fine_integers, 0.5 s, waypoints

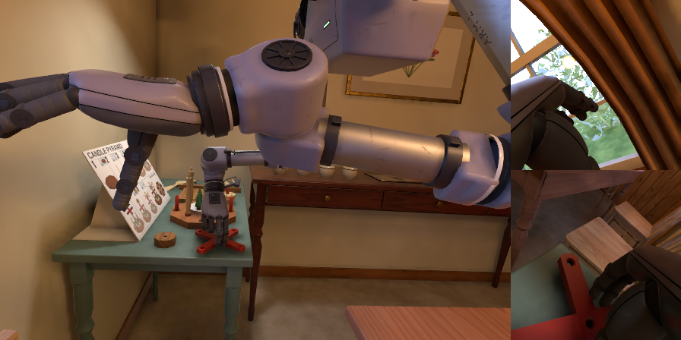R 272 -195 27, 0 0 -100, -21 98 0, 46, tips 15 17 124, 23 77 126, 5 77 125, -11 40 61, -27 38 56. L 388 333 342, 61 -1 -79, -77 -26 -58, 96, tips 15 12 123, 26 -105 124, 5 -106 125, -16 -106 122, -40 -102 103. Base. Camera 225 601 406, -6 -98 -20, -100 4 7
27171,-19509,2653,3321,-31230,-35,4564,1484,1662,12445,2321,7719,12570,500,7733,12527,-1142,4021,6136,-2716,3785,5600,38831,33348,34187,-21087,16226,-7266,9600,1502,1197,12309,2592,-10544,12443,500,-10621,12529,-1612,-10633,12168,-3973,-10203,10318,0,0,0

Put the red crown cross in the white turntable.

27997,-23548,11653,3311,-31218,-37,3064,1604,3299,12152,2223,6743,12360,500,6724,12330,-1146,4137,5736,-2718,3835,5305,38842,33305,34138,-21083,16226,-7262,9600,1500,1195,12310,2592,-10540,12445,500,-10616,12531,-1612,-10632,12169,-3972,-10201,10319,0,3,-2
